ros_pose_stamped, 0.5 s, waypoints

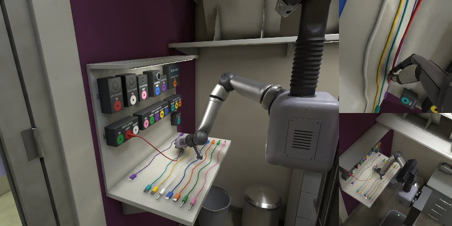R 538 -261 17, 27 -74 -62, 94 34 0, 0, tips 11 31 105, 15 45 106, 5 36 57, -8 34 52. Base. Camera 143 675 534, 42 -86 -30, -90 -43 -4
pose: {position: {x: 0.5384, y: -0.2612, z: 0.0174}, orientation: {x: 0.517, y: 0.736, z: -0.250, w: 0.359}}
gripper: {position: 0.0000}
thumb: {thumb_x: 0.0110, thumb_y: 0.0315, thumb_z: 0.1051}
index: {index_x: 0.0146, index_y: 0.0452, index_z: 0.1061}
middle: {middle_x: 0.0055, middle_y: 0.0363, middle_z: 0.0572}
ring: {ring_x: -0.0084, ring_y: 0.0338, ring_z: 0.0516}
base: {forward: 0.0000, left: 0.0000, turn_left: 0.000}

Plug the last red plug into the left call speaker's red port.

pose: {position: {x: 0.5386, y: -0.2612, z: 0.0345}, orientation: {x: 0.517, y: 0.736, z: -0.250, w: 0.359}}
thumb: {thumb_x: 0.0130, thumb_y: 0.0395, thumb_z: 0.1031}
index: {index_x: 0.0146, index_y: 0.0382, index_z: 0.1041}
middle: {middle_x: 0.0055, middle_y: 0.0373, middle_z: 0.0566}
ring: {ring_x: -0.0084, ring_y: 0.0348, ring_z: 0.0499}
base: {forward: -0.0001, left: 0.0000, turn_left: 0.000}
